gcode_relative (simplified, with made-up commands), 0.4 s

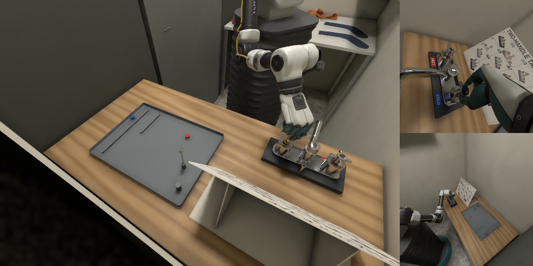R 555 -310 133, 0 0 -100, 100 -6 0, 12, tips 15 28 124, 15 63 126, 6 45 62, -11 43 56, -22 41 51. Base. Camera 809 -699 589, -62 20 -76, 35 93 -4

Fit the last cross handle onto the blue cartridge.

G91 G1 X0.4 Y-0.3 Z-8.9 A0.0 B0.0 C0.0 S0.0
